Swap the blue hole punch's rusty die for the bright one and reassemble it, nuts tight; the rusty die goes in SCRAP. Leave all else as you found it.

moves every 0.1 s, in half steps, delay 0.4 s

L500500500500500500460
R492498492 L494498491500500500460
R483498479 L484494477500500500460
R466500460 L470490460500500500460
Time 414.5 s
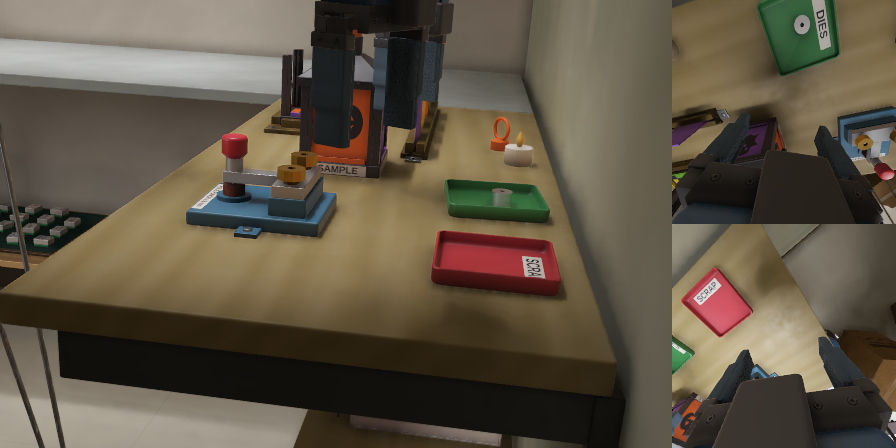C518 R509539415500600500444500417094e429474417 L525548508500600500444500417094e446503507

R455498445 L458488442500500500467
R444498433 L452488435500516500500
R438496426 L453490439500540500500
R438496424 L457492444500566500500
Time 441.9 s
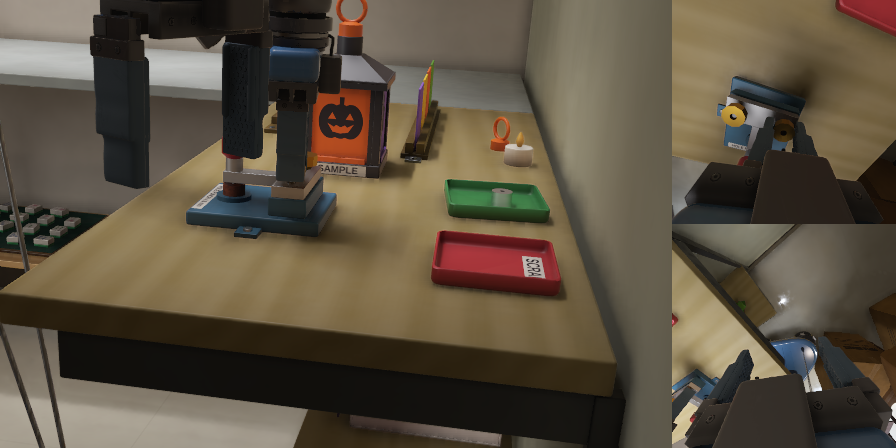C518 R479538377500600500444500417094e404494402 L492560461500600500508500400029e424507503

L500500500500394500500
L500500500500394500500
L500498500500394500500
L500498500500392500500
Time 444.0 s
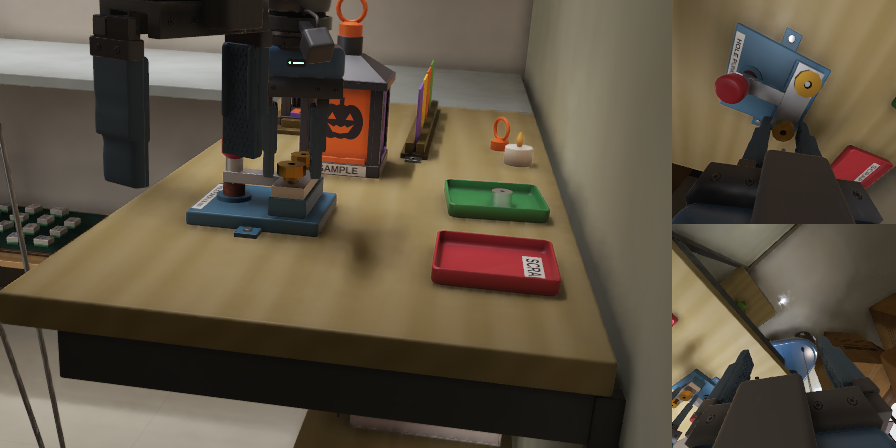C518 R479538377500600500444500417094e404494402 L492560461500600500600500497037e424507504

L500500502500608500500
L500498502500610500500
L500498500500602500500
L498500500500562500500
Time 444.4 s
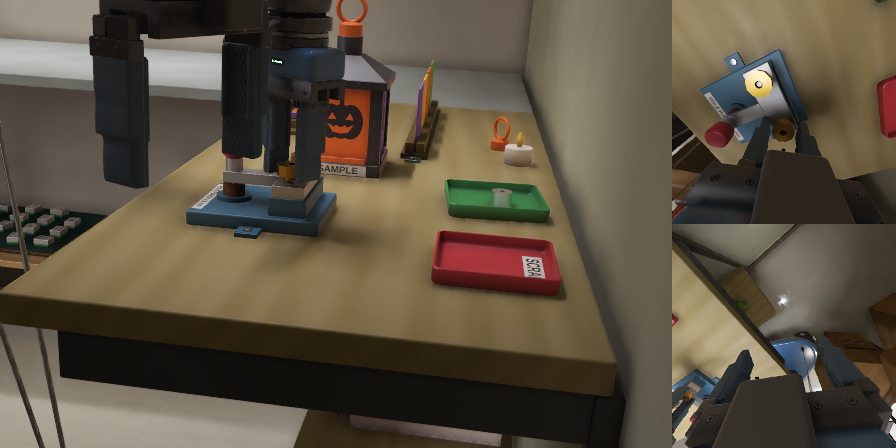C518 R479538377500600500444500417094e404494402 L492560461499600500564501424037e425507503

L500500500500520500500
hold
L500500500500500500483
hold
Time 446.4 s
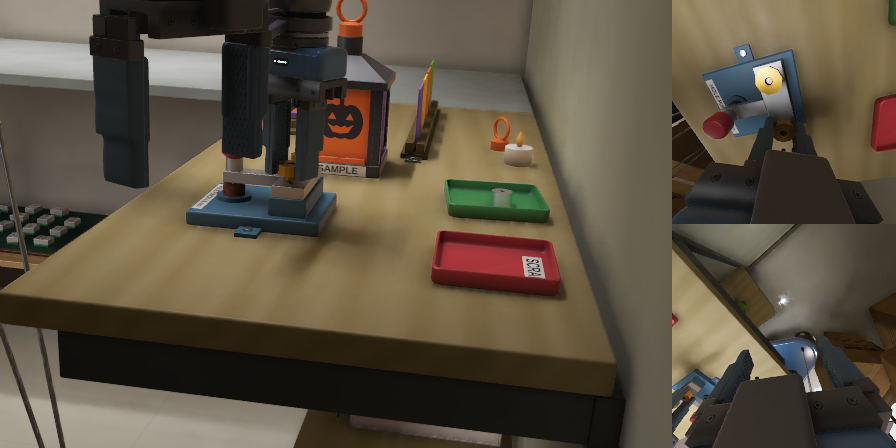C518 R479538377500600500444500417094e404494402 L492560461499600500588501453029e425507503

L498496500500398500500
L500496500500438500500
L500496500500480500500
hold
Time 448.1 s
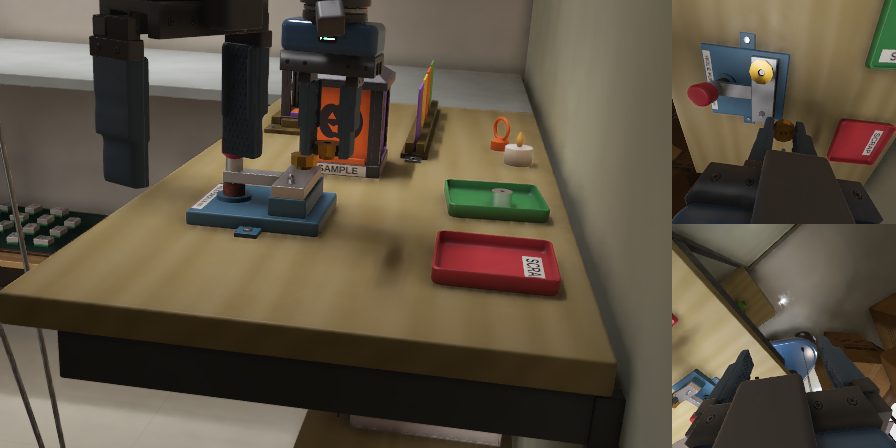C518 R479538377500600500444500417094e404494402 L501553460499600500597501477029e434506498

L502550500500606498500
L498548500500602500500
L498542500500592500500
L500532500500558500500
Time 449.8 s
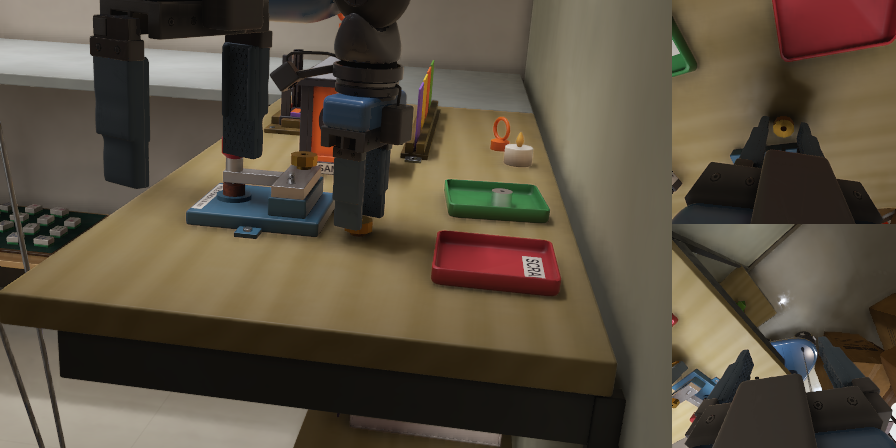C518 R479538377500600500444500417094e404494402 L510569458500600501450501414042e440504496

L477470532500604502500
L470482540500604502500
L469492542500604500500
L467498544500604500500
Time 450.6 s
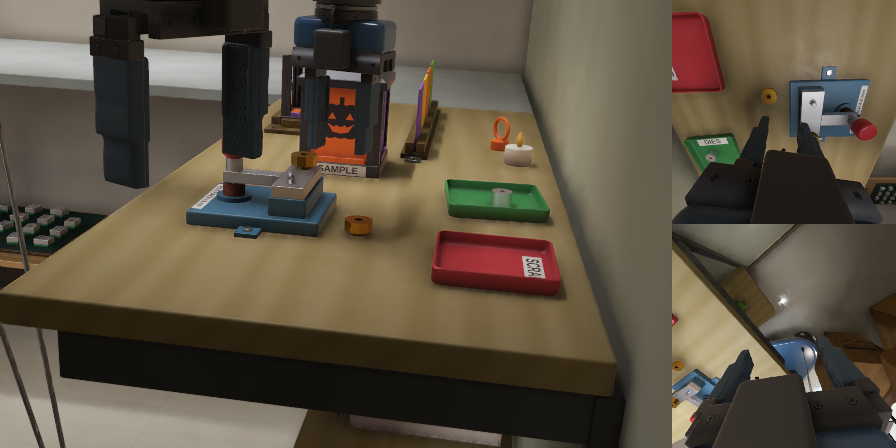C518 R479538377500600500444500417094e404494402 L503553466500600500411501546042e432506501

L489534515500584500500
L497532505500550500500
L500522500500516500478
L500510500
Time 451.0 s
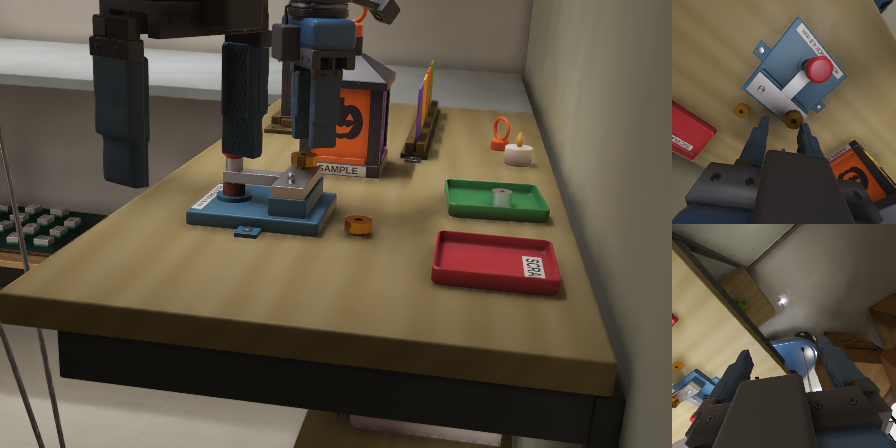C518 R479538377500600500444500417094e404494402 L496554476500600499470501595042e422507506

hold
hold
hold
hold
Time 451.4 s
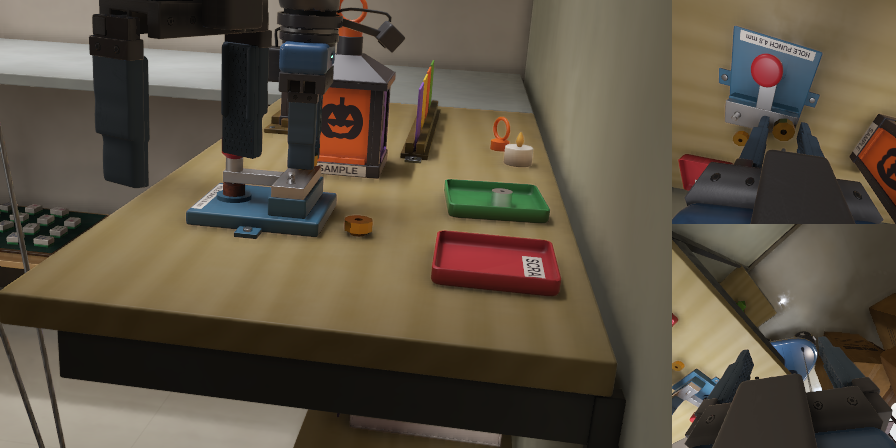C518 R479538377500600500444500417094e404494402 L494561478500600499509501600042e420508507

hold
hold
L500500500500454500500
L500500500500408500500
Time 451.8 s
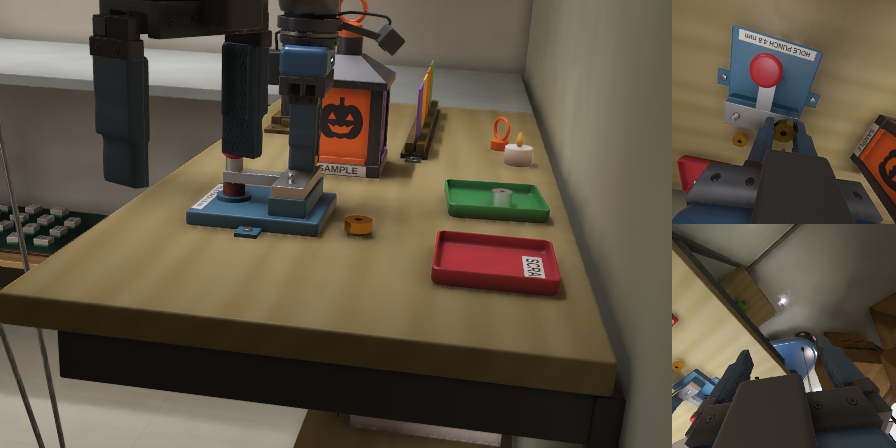C518 R479538377500600500444500417094e404494402 L494561478500600499509501600029e420508507

L500500500500396500500
L500500500500396500500
L500500500500394500500
L500500500500394500500
L500500500500394500500
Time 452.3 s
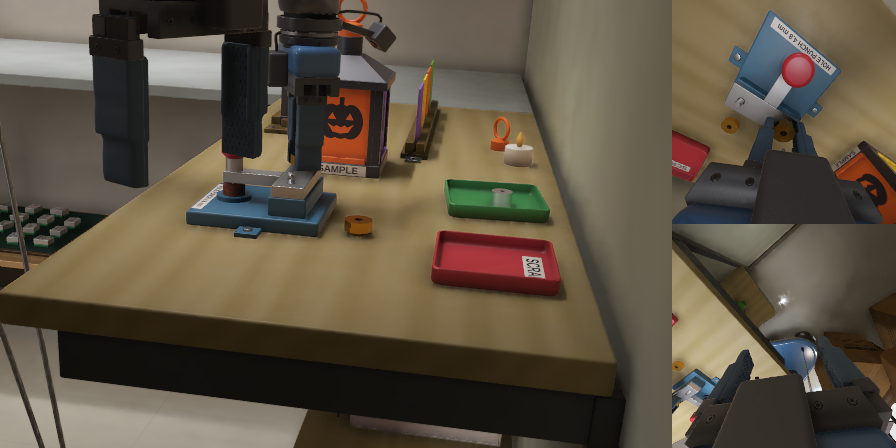C518 R479538377500600500444500417094e404494402 L494561478500600499465501594029e420508507

L500500500500394500500
L500500500500394500500
L500500500500394500500
L500500500500394500500
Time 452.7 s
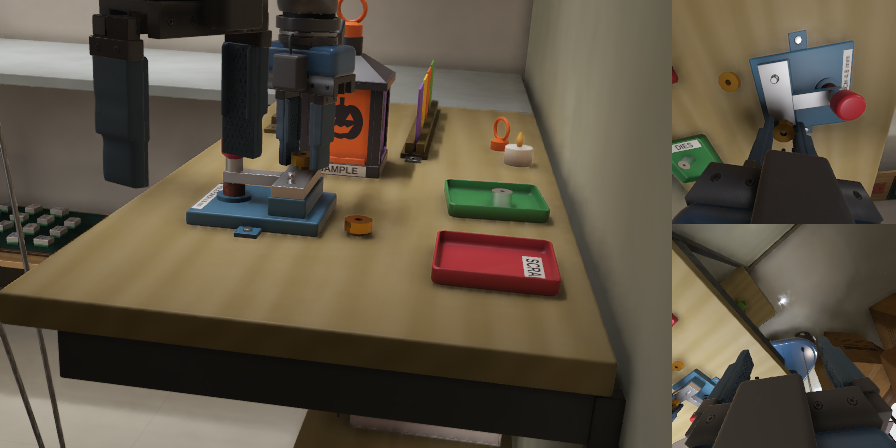C518 R479538377500600500444500417094e404494402 L494561478501600499412501548029e420508507

L500500500500394500500
L500500500500394500500
L500498500500394500500
L500498500500392500500
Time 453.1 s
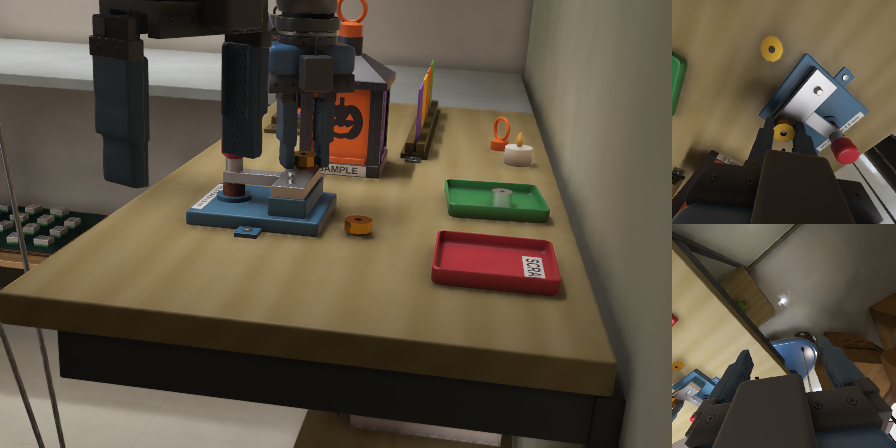C518 R479538377500600500444500417094e404494402 L494561478501600500409501460029e420508507

L500498500500394500500
L500498500500394500500
L500498500500394500500
L500498500500394500500
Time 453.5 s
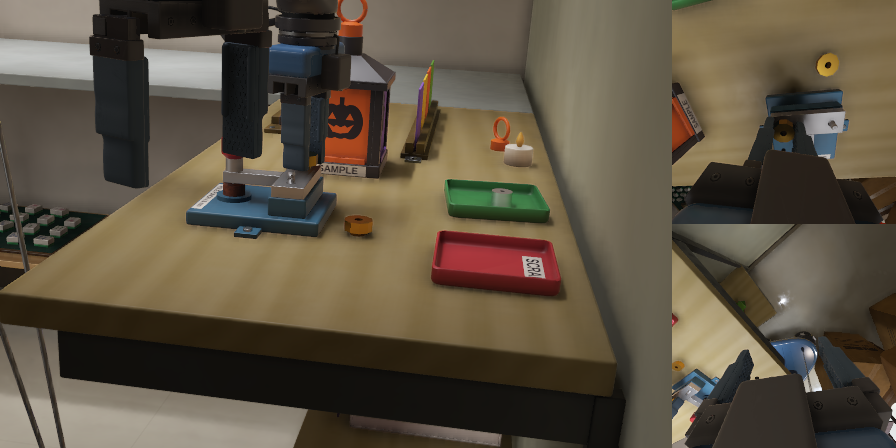C518 R479538377500600500444500417094e404494402 L494561478501600501467501406029e420508507

L500498500500394500500
L500498500500394500500
L500498500500394500500
L500498500500394500500
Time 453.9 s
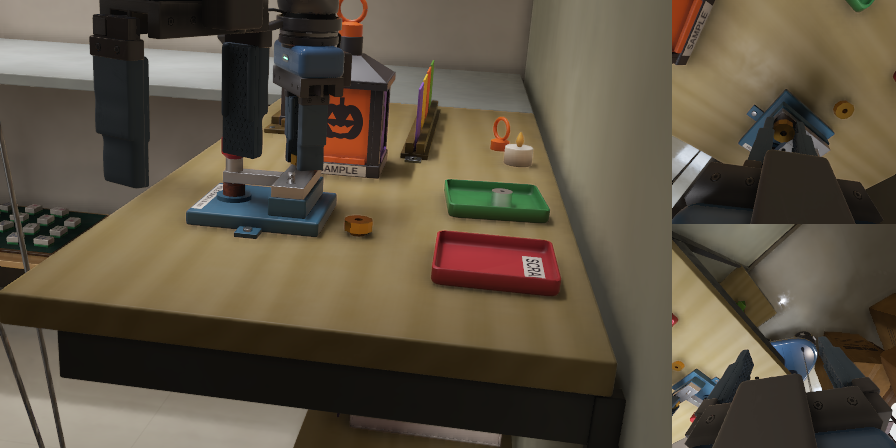C518 R479538377500600500444500417094e404494402 L494561478500600501546501411029e420508506

L500498500500392500500
L500498500500392500500
L500498500500394500500
L500498500500394500500
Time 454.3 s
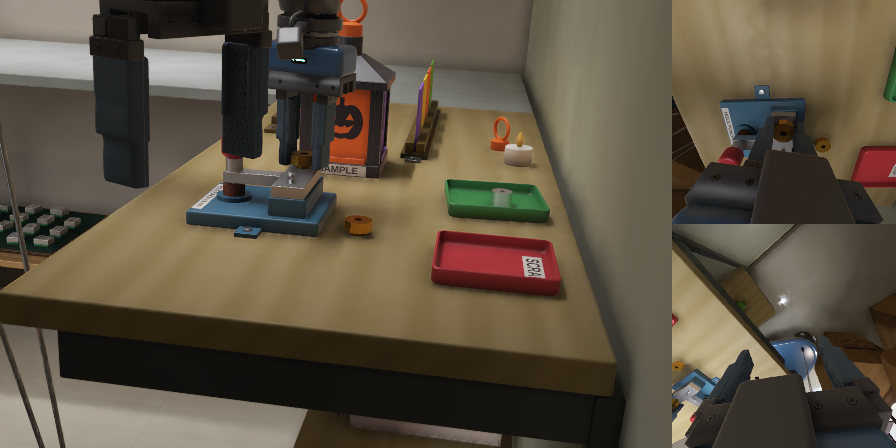C518 R479538377500600500444500417094e404494402 L494561478500600501596501473029e420508506

L500498500500402500510
L500498500500440500508
L500498500500480500500
hold
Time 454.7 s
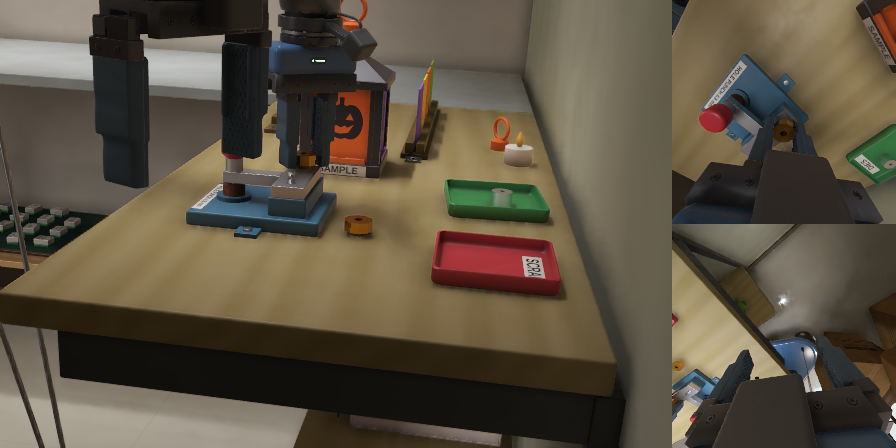C518 R479538377500600500444500417094e404494402 L494561478499600500585501552029e421508506

L498500500500508500500
L498500500500546500500
L500500500500588500500
L500500500500606500500
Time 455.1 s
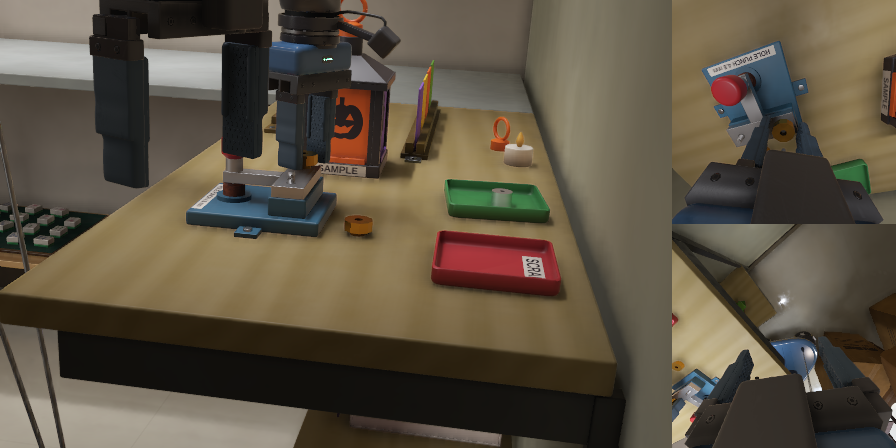C518 R479538377500600500444500417094e404494402 L495561478499600500560501580037e420508506

L500500500500608500500
L500500500500608500500
L500500500500608500500
L500500500500610500500
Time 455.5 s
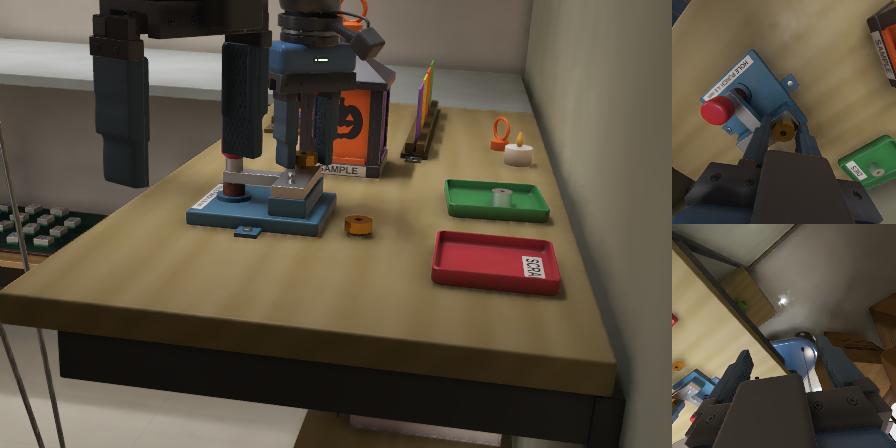C518 R479538377500600500444500417094e404494402 L494561478499600500589501545037e420508506

L498498500500610500500
L498498500500608500500
L500500500500608500500
L500500500500608500500
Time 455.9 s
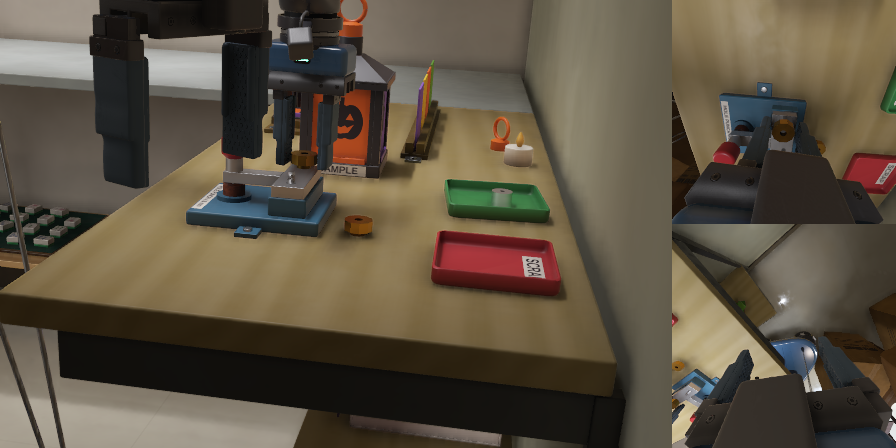C518 R479538377500600500444500417094e404494402 L494561478500600501593501464037e421508506

L500500502500608500500
L500500502500610500500
L500500500500610500500
L500500500500608500500
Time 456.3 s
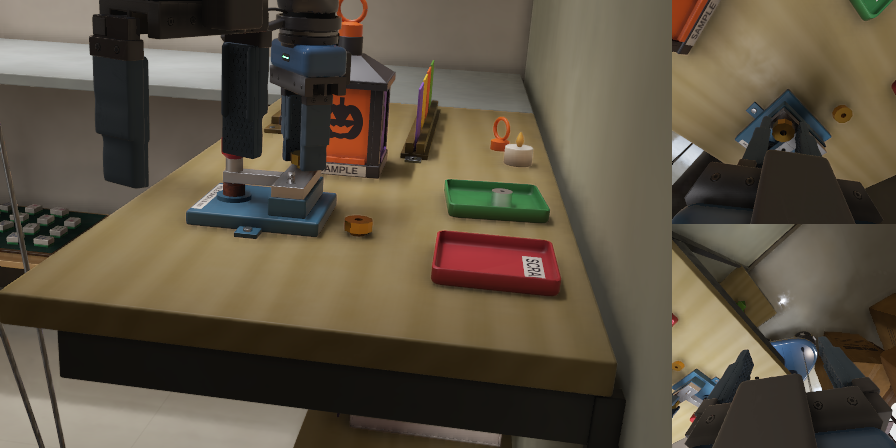C518 R479538377500600500444500417094e404494402 L494561478500600501536501407037e420508507

L500500500500608500500
L500498500500608500500
L498498500500608500500
L498500498500610500500
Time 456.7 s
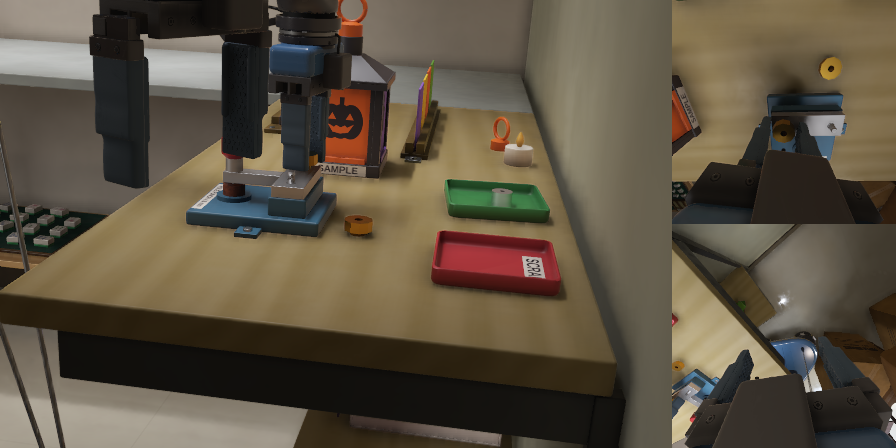C518 R479538377500600500444500417094e404494402 L495561478501600500454501411037e420508507

L500500498500610500500
L500500500500608500500
L500500500500608500500
L500500500500608500500
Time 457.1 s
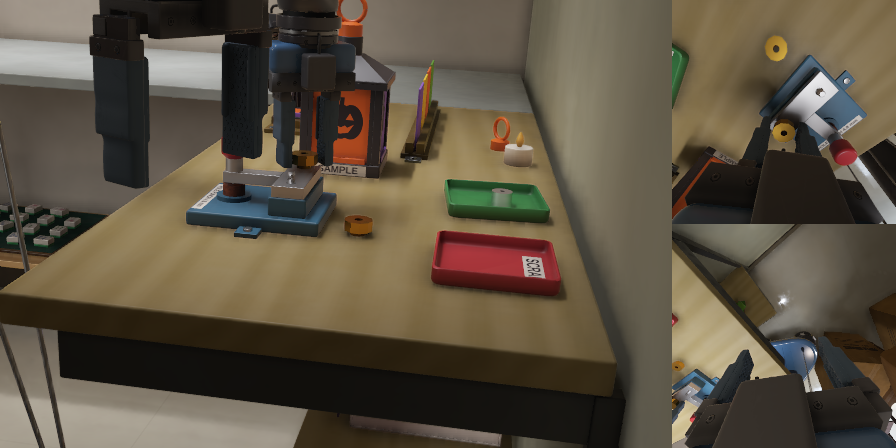C518 R479538377500600500444500417094e404494402 L494561478501600500403501474037e420508507

L500498500500608498500
L500498500500610498500
L498500500500602500500
L498500500500562500500
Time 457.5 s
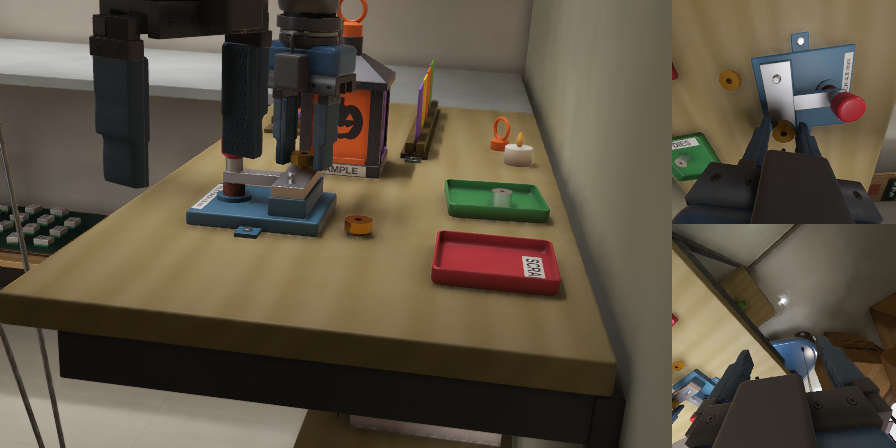C518 R479538377500600500444500417094e404494402 L494561478500600499416500554037e420508507

L500498500500520500500
hold
L500500500500500500489
hold
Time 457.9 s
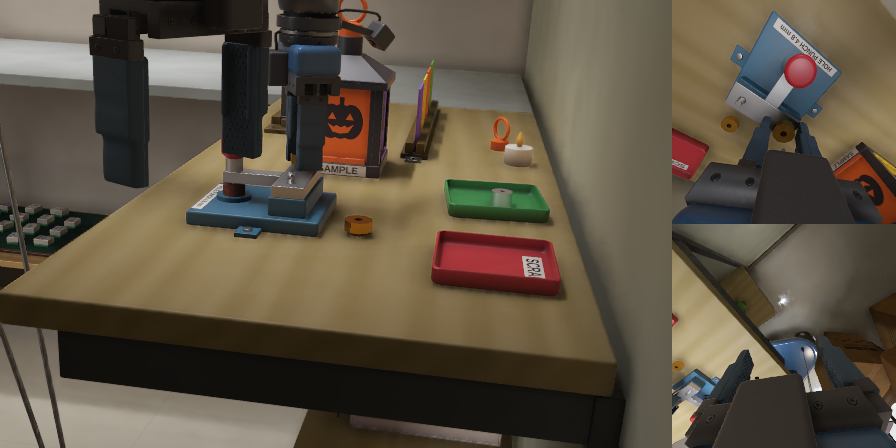C518 R479538377500600500444500417094e404494402 L494561478500600499477501597037e420508507

hold
hold
hold
hold
hold
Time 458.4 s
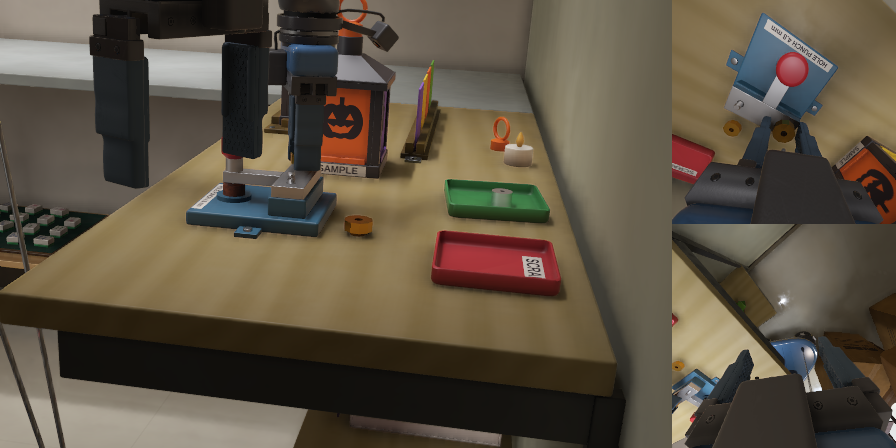C518 R479538377500600500444500417094e404494402 L494561478500600499481501598037e420508507

L500500500500500500496
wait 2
L500500500500454500500
L500498500500406500500
L500498500500392500500
L500498500500392500500
L500498500500392500500
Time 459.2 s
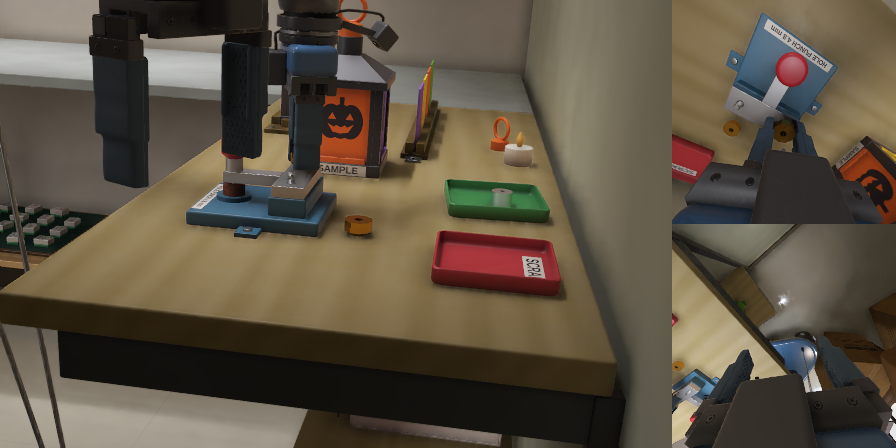C518 R479538377500600500444500417094e404494402 L494561478500600499476501597029e420508507

L500498500500392500500
L500498500500392500500
L500498500500390500500
L500498500500390500500
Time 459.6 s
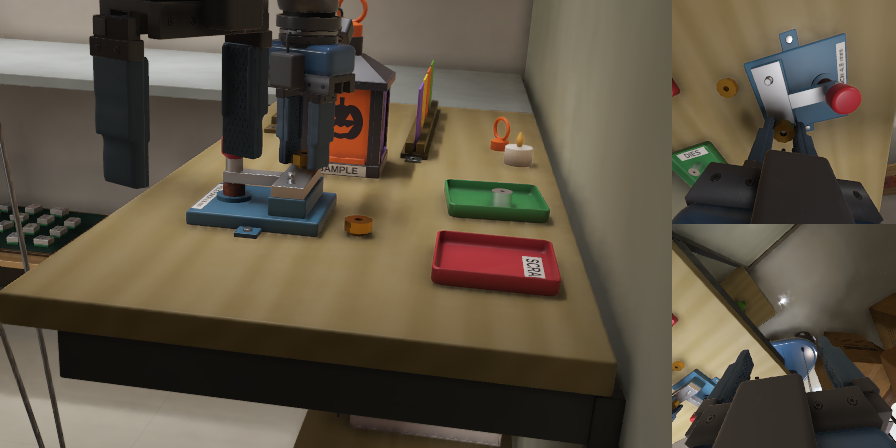C518 R479538377500600500444500417094e404494402 L494561478500600499413501548029e420508507

L500498500500392500500
L500498500500392500500
L500498500500392500500
L498498500500392500500
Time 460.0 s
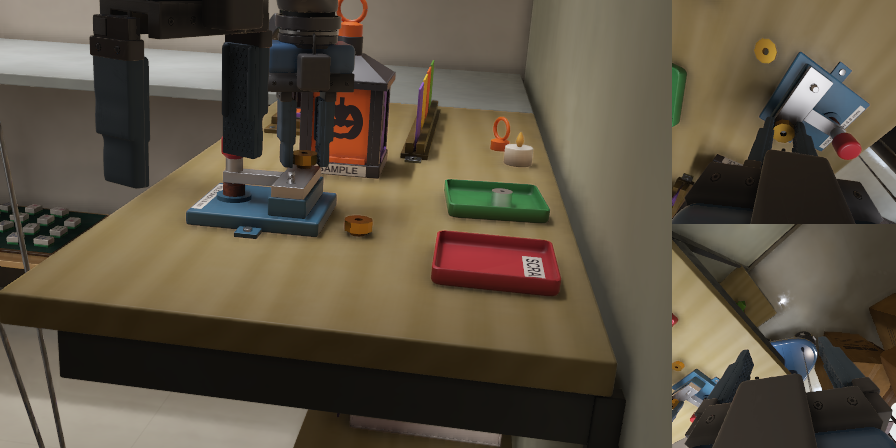C518 R479538377500600500444500417094e404494402 L494561478501600500406501467029e420508507

L498498500500390500500
L498498500500390502500
L498498500500392500500
L498498500500392500500
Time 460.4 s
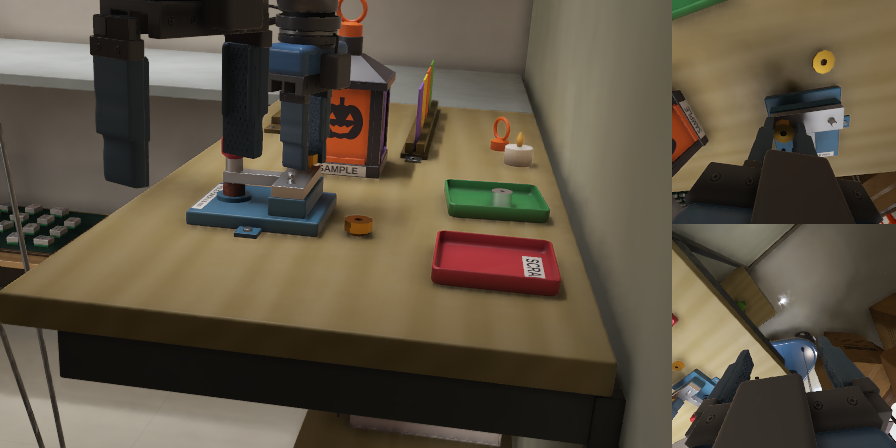C518 R479538377500600500444500417094e404494402 L495561478501600500460501408029e420508507

L498498500500392500500
L498498500500390500500
L498498500500390500500
L500498498500392500500
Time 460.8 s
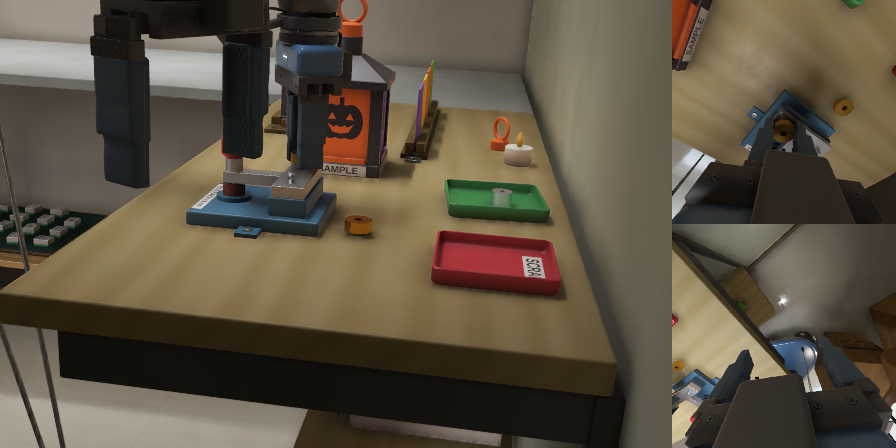C518 R479538377500600500444500417094e404494402 L495561478500600501542501409029e420508507

L500498498500392500500
L500498498500392500500
L500498498500392500500
L500498498500390500500
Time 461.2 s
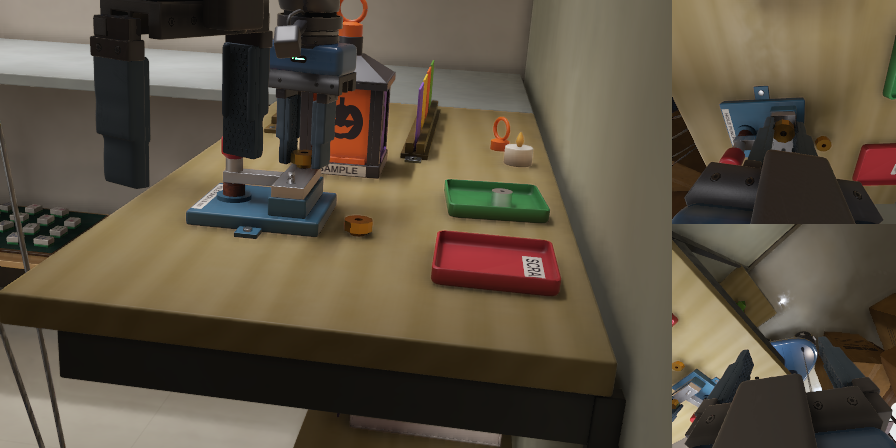C518 R479538377500600500444500417094e404494402 L494561478500600501596500471029e420508506

L500498498500398500510
L500498500500438500508
L500498500500480500500
hold
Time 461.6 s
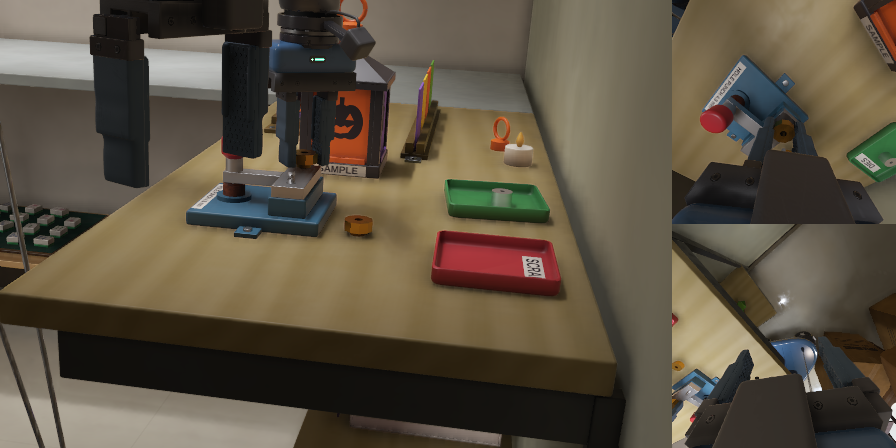C518 R479538378500600500444500417094e404494402 L494561478499600500586500551029e420508506

L500500500500508500500
L500500500500546500500
L500500500500588500500
L500500500500606500500
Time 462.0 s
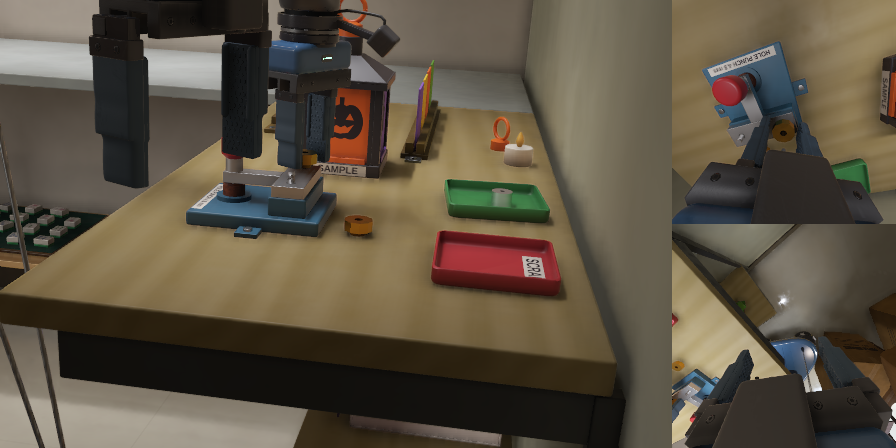C518 R479538377500600500444500417094e404494402 L494560478500600500560500580039e420508506

L500500500500608500500
L500500500500608500500
L498498500500608500500
L498498500500608500500
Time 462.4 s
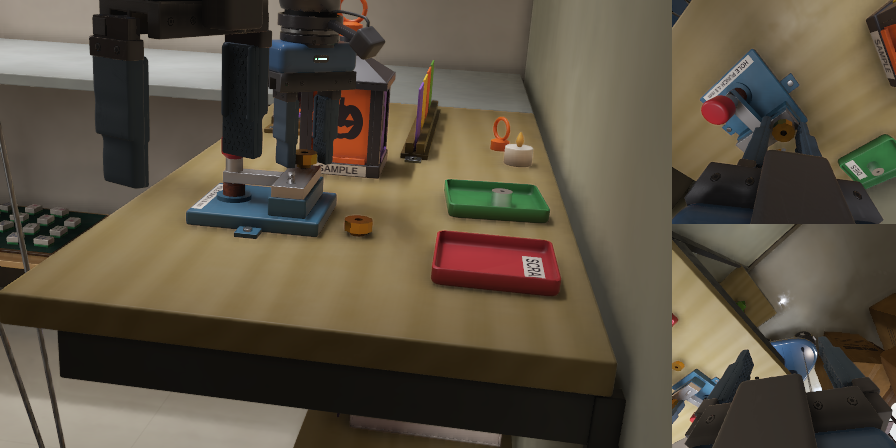C518 R479538377500600500444500417094e404494402 L494561478499600500589500545037e420508506

L500500500500610500500
L500500500500610500500
L500500502500608500500
L500500502500608500500
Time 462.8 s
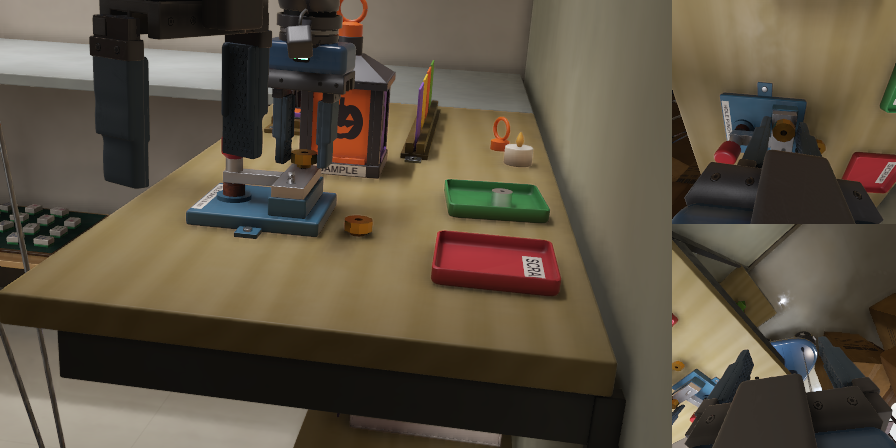C518 R479538377500600500444500417094e404494402 L494560478500600501593500464037e420508506

L500500500500608500500
L500498500500610500500
L500498500500610500500
L500500500500608500500
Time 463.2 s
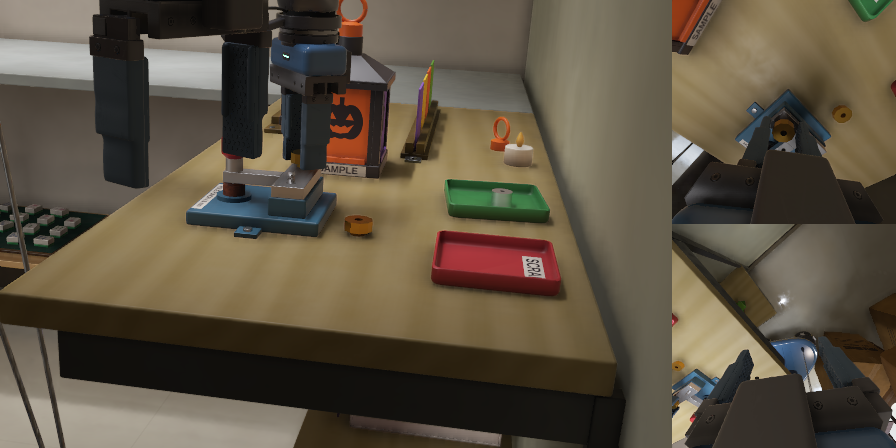C518 R479538377500600500444500417094e404494402 L494561478500600501536500407037e420508507

L500500500500608500500
L498500500500608500500
L498500500500608500500
L500500500500610500500
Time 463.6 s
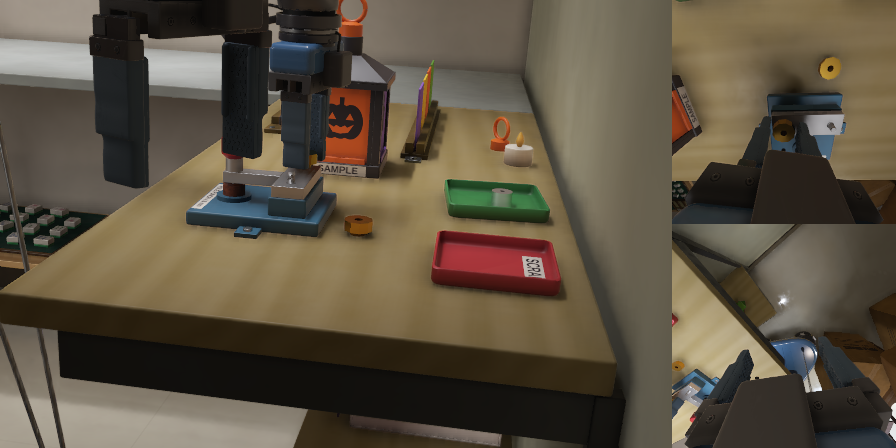C518 R479538377500600500444500417094e404494402 L495560478501600500454500411037e420508507

L500500500500610500500
L500500498500608500500
L500498498500608500500
L500498500500608498500
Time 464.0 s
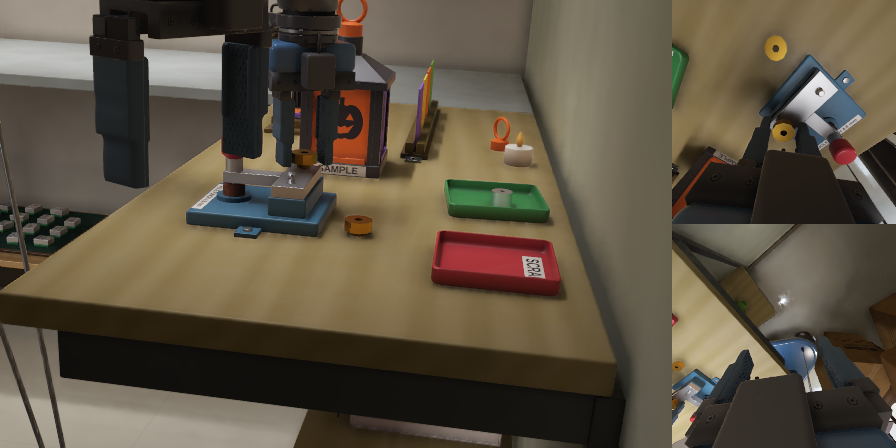C518 R479538377500600500444500417094e404494402 L494561478501600500403500474037e420508507

L500500500500608498500
L498500500500610500500
L500498500500602500500
L500498500500562500500
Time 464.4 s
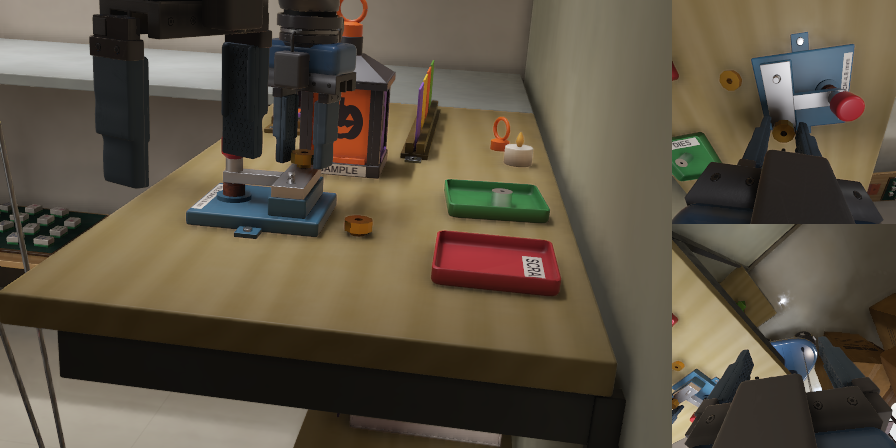C518 R479538377500600500444500417094e404494402 L494560477500600499416500555037e420508507

L500500500
hold
L500500500500500500489
hold
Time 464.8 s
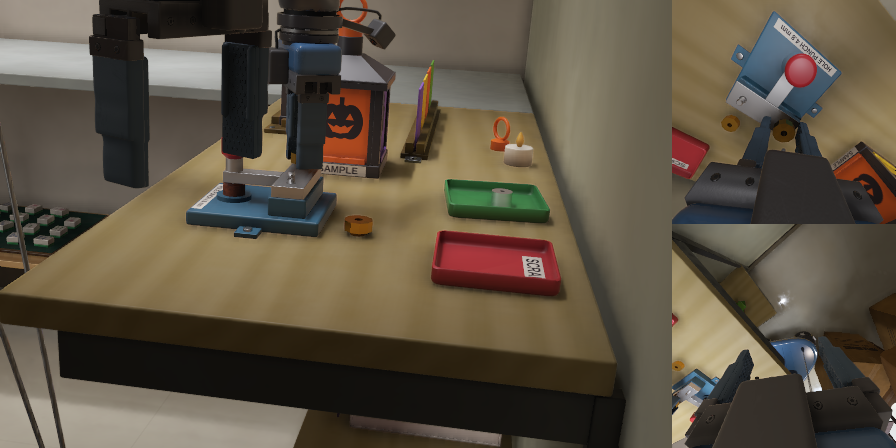C518 R479538377500600500444500417094e404494402 L494560477500600499477501597037e420508507

hold
hold
hold
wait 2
L500498500500500500496
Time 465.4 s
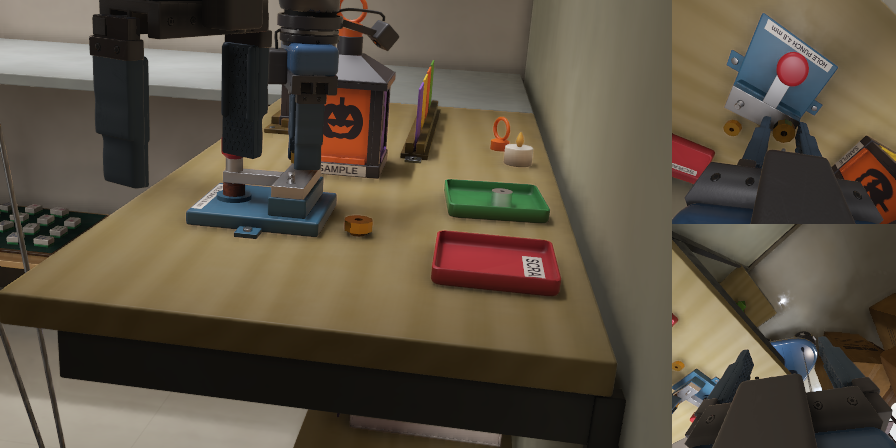C518 R479538377500600500444500417094e404494402 L494561477500600499481500598034e420508506

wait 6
L500496500500454500500
L500496500500406500500
L500496500500392500500
L500496500500392500500
L500496500500392500500
L500496500500392500500
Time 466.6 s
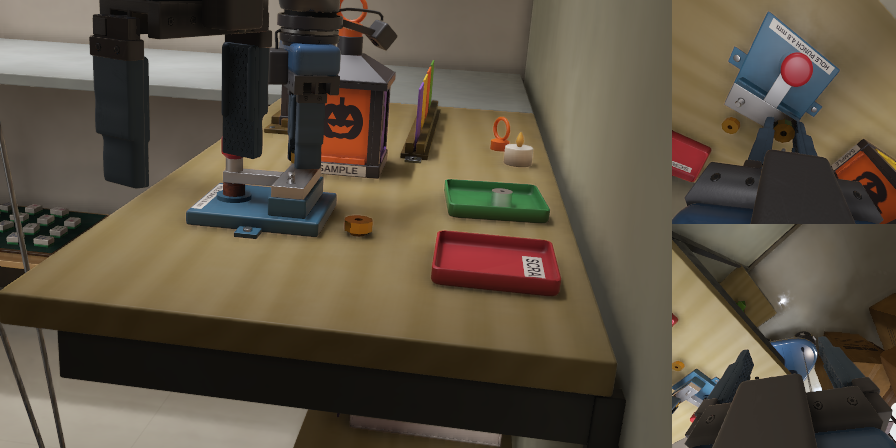C518 R479538377500600500444500417094e404494402 L494561478500600500467500594029e420508506

L500496500500392500500
L500496500500392500500
L500496500502390500500
L500496500502390500500
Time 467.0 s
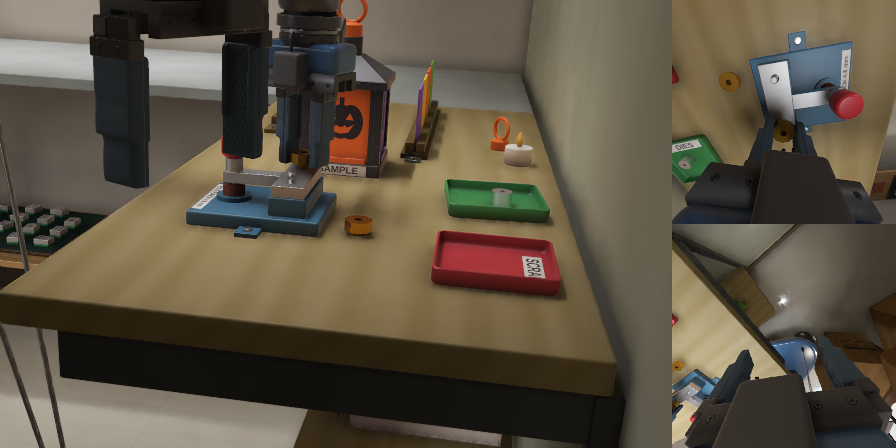C518 R479538377500600500444500417094e404494402 L494561478500600499408500539029e420508507

L500496500500392500500
L500496500500392500500
L500496500500390500500
L500496500500390500500
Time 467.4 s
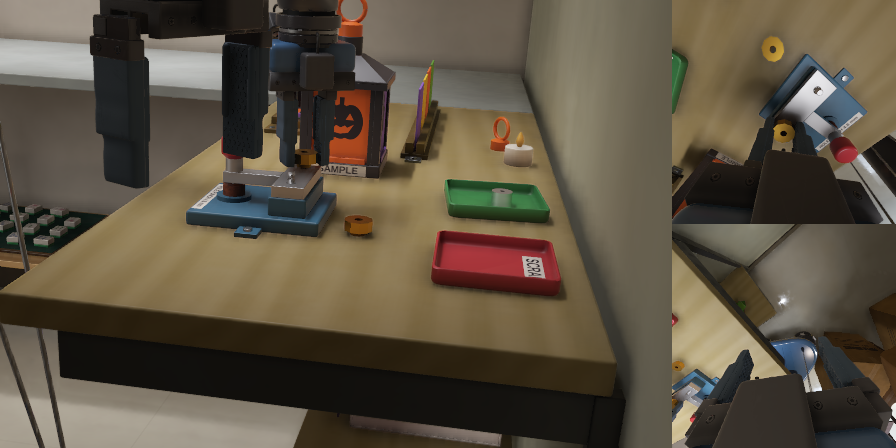C518 R479538377500600500444500417094e404494402 L494560478501600500409501458029e420508507

L500496500500392500500
L500496500500392500500
L500496500500392500500
L500496500500392500500
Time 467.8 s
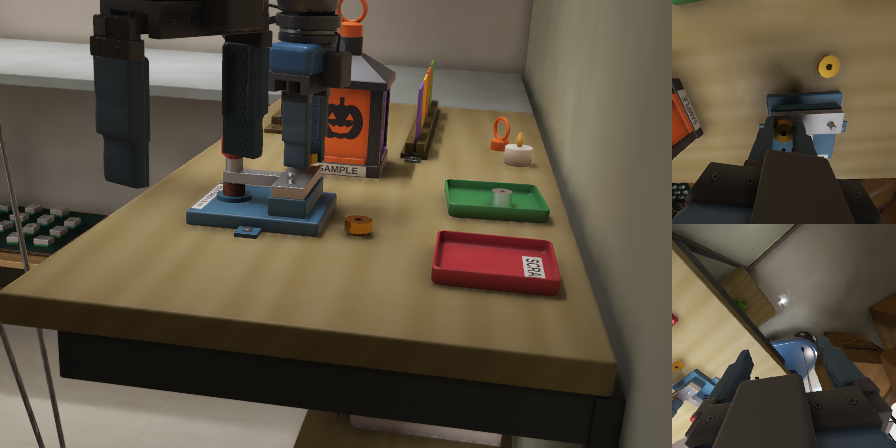C518 R479538377500600500444500417094e404494402 L494560478501600500471501404029e420508507

L498496500500390500500
L498496500500390500500
L500496500500392500500
L500496500500392500500
